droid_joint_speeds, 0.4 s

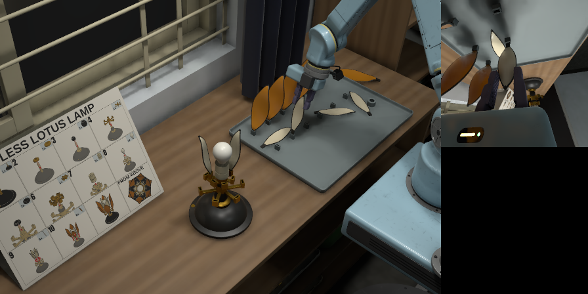R joints 37 48 27 116 -13 29 -108, 498 -68 125, 0 31 -95, -100 1 0, 26. Torso joints 532. Base. Camera -202 1042 1139, 50 -55 -67, -73 -69 2

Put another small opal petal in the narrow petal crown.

[-0.19, -0.27, 0.12, 0.03, -0.08, 0.26, -0.01, 1.00, 0.000, 0.000, 0.000, 0.000]
